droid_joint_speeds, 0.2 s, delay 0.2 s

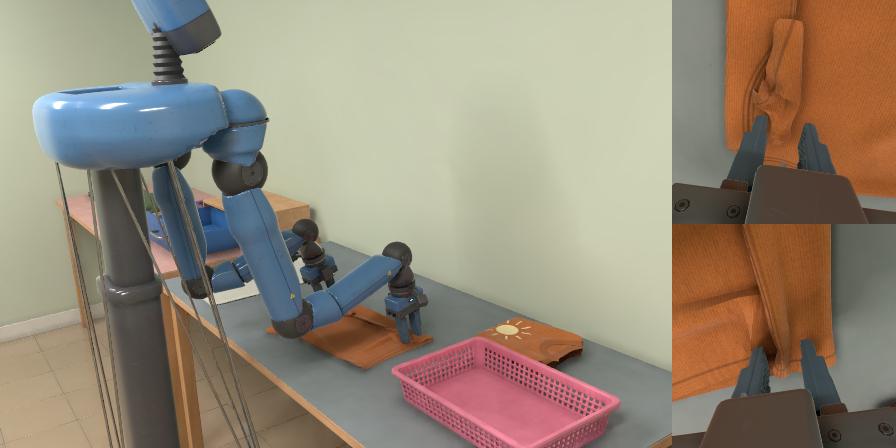R joints -2 9 100 1 -100 -92, 524 -196 27, 17 2 -99, 98 7 17, 32. L joints -18 0 115 -7 -100 -70, 469 115 52, 29 3 -96, -96 -7 -29, 32. Torso joints 664. Base. Camera -479 -1469 759, 51 82 -25, 84 -54 -6

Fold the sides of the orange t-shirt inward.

[0.02, -0.16, 0.21, 0.01, -0.16, -0.01, 0.66, -0.06, -0.12, 0.21, 0.00, -0.16, 0.05, 0.66, 0.000, 0.000, 0.000, 0.00]
